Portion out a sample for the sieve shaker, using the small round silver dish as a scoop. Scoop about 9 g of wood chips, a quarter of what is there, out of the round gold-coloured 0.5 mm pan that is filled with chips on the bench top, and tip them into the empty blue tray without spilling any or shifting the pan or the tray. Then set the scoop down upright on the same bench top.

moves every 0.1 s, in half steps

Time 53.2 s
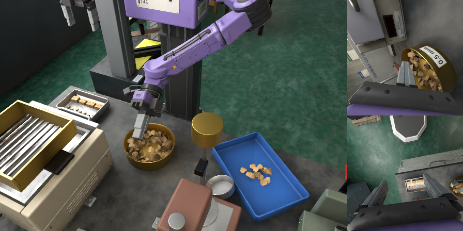C544 R418608472500600500591500458094e376546545 L468651380473548416552580529000e554583443

hold
hold
hold
hold
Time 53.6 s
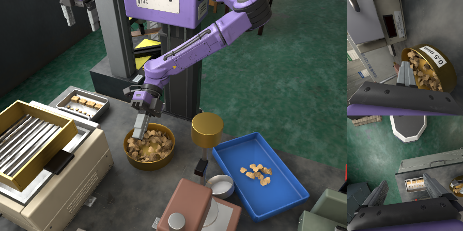C544 R418608472500600500591500458094e376546545 L468651380473548416552580529000e554583443

hold
hold
hold
hold
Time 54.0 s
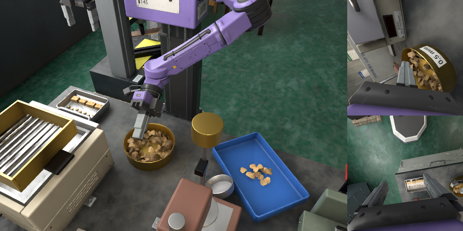C544 R418608472500600500591500458094e376546545 L468651380473548416552580529000e554583443

hold
L506492499500500502500
L512484498503498506510
L526470496504496512508
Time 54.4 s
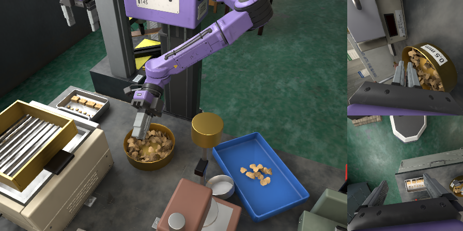C544 R417608472500600500591500458094e376546545 L469650380473548417551581530010e555583443

L540456494507494517500
L561446487507490521505
L578444480510488529509
L601450473516482542500
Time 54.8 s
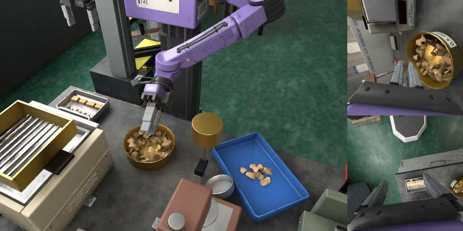C544 R417608472500600500591500458094e376546545 L478642378472548417539585536015e565581446

L618460466523478557505
L632468460526474567500
L641476457527472571503
L641484453526472569500
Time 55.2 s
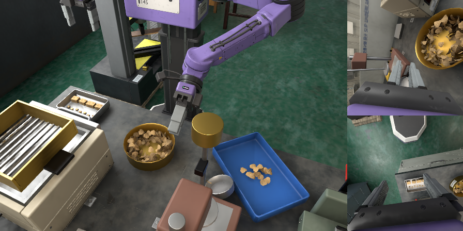C544 R418608472500600500591500458094e376546545 L498637371466549420504586551023e583584455

L638492449524474567500
L629502444524474565500
L625514441523476561500
L616524438521476560500
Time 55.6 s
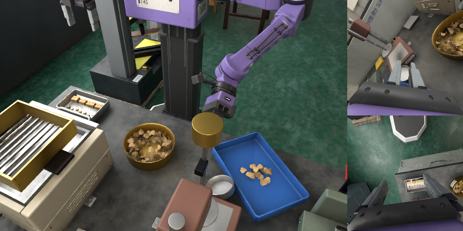C544 R418608472500600500591500458094e376546545 L516637364461547421472575559023e594588464

L612530437520478556500
L600532441520480550500
L587530447517482546500
L563522458513486536500
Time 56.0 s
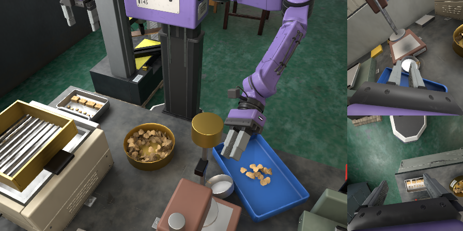C544 R418608472500600500591500458094e376546545 L532642355456545422447557563023e596589466

L548514469508490525500
L532504481504494514500
hold
L510498497
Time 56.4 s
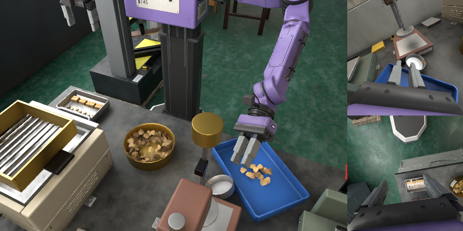C544 R418608472500600500591500458094e376546545 L538644351455543422438548562023e593585463

hold
hold
hold
hold
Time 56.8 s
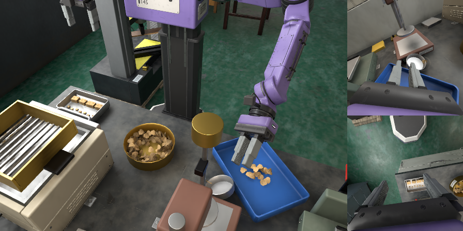C544 R418608472500600500591500458094e376546545 L538644350455543422438548562023e593585463

hold
hold
hold
hold
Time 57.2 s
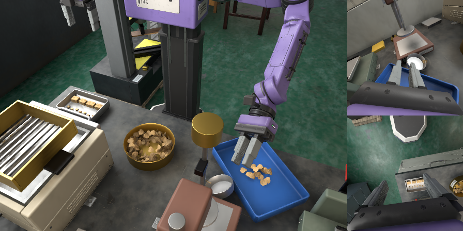C544 R418608472500600500591500458094e376546545 L538644350455543422438548562023e593585463

hold
hold
hold
hold
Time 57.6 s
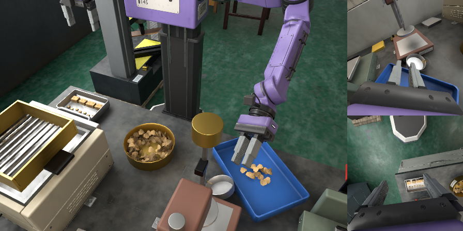C544 R418608472500600500591500458094e376546545 L538644350455543422438548562023e593585463

hold
hold
hold
hold
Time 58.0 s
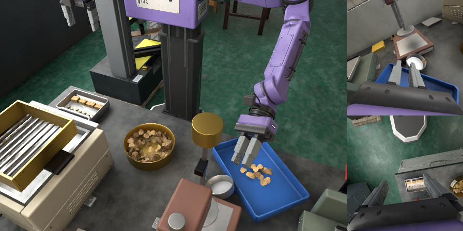C544 R418608472500600500591500458094e376546545 L538644350455543422438548562023e593585463

hold
hold
hold
hold
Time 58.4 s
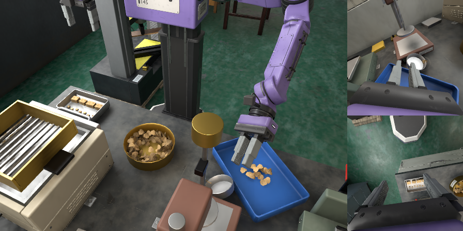C544 R418608472500600500591500458094e376546545 L538644350455543422438548562023e593585463

hold
hold
hold
hold
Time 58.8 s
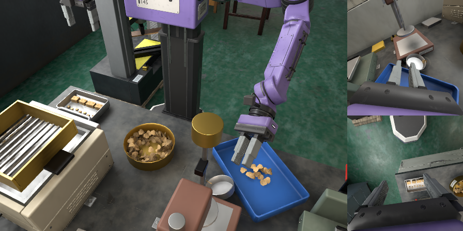C544 R418608472500600500591500458094e376546545 L538644350455543422438548562023e593585463

hold
hold
hold
hold
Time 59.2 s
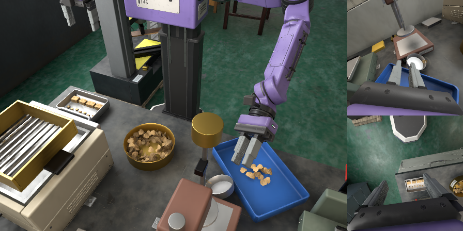C544 R418608472500600500591500458094e376546545 L538644350455543422438548562023e593585463

hold
hold
hold
hold
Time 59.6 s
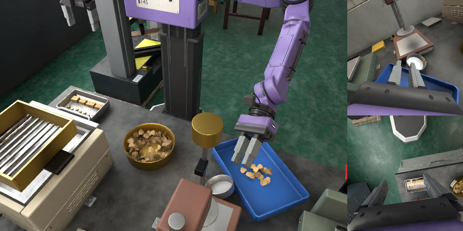C544 R418608472500600500591500458094e376546545 L538644350455543422438548562023e593585463

hold
hold
hold
hold
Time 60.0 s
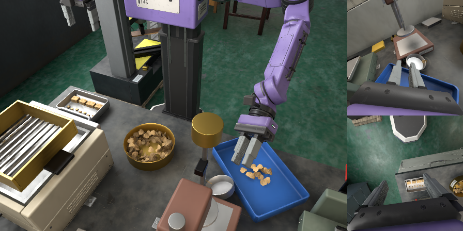C544 R418608472500600500591500458094e376546545 L538644350455543422438548562023e593585463

hold
hold
hold
hold
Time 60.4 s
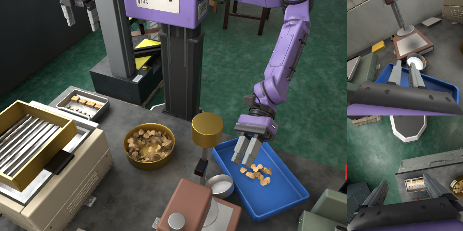C544 R418608472500600500591500458094e376546545 L538644350455543422438548562023e593585463

hold
hold
hold
hold
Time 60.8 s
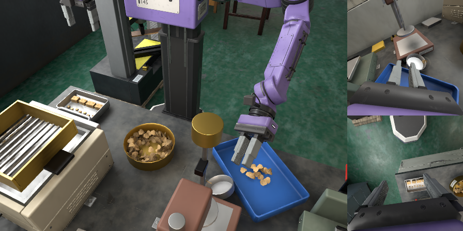C544 R418608472500600500591500458094e376546545 L538644350455543422438548562023e593585463

hold
hold
hold
hold
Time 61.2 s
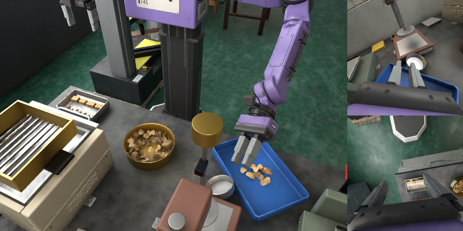C544 R418608472500600500591500458094e376546545 L538644350455543422438548562023e593585463

hold
hold
hold
hold
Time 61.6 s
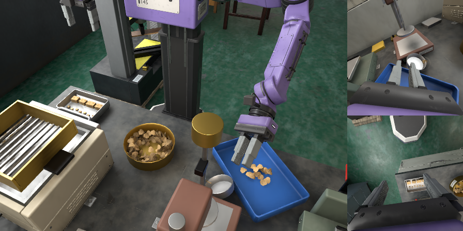C544 R418608472500600500591500458094e376546545 L538644350455543422438548562023e593585463

hold
hold
hold
hold
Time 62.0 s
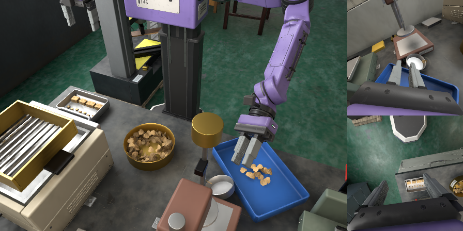C544 R418608472500600500591500458094e376546545 L538644350455543422438548562023e593585463

hold
hold
hold
hold
